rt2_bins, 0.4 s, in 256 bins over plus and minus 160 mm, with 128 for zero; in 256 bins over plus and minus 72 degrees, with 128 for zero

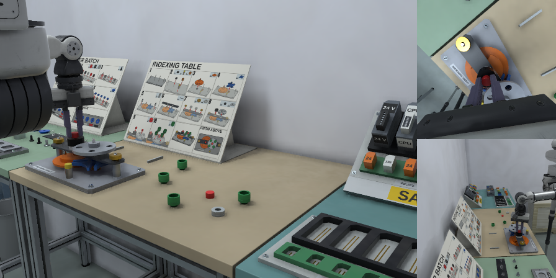R 586 381 102, 0 0 -100, 93 -37 0, 19. Base. Camera -25 -594 368, 75 61 -26, 63 -78 -2

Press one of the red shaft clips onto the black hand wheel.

0 128 128 125 128 128 128 177 128 128 128
